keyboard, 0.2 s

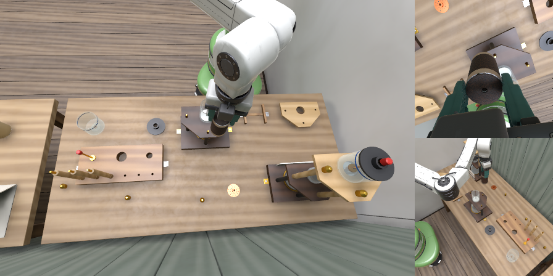R 70 447 206, 0 100 -1, -98 0 19, 48. Base. Camera 1541, 6 95 31, 100 -7 0

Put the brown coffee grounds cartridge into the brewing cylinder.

> a12 r14 w40 x6
